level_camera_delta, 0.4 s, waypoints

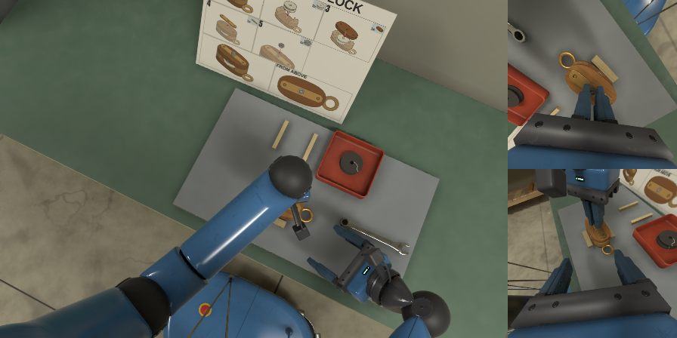R 160 831 48, -61 60 53, 65 0 76, 78. L 67 868 156, 0 100 1, -99 0 -14, 12. Base. Camera 950, 1 97 25, 100 -1 0

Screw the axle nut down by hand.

R500500500 L500500500500598500488 B500500500
